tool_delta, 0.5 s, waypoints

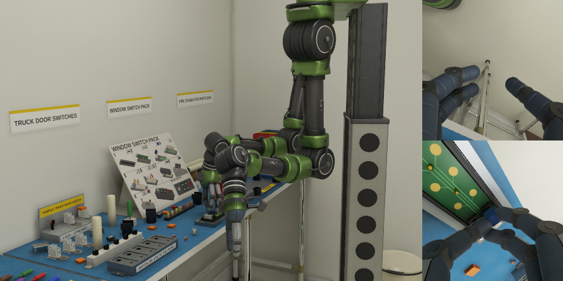R -6 503 1605, 6 90 -44, 51 -41 -76, 0, tips 0 -10 144, 12 12 147, -12 -4 141. L 57 472 1157, 0 100 0, 5 0 -100, 29, tips 0 24 145, 12 -23 146, -12 -23 146. Base. Camera 545, 0 16 99, 100 1 0

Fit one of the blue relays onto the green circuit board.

R502497507t500519491i500470482m500491494 L500500500t500500500i500500500m500500500 B500500500
